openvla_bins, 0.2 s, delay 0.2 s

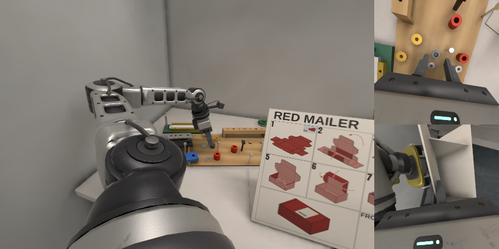R 225 270 -11, -54 62 57, 83 31 45, 3. L 101 66 613, 34 83 45, -1 48 -88, 39. Base. Head 74 29. Camera 405, 0 -88 -48

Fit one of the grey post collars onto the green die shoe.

128 128 128 128 128 128 0 132 137 134 130 128 128 90 128 128 128 128 128
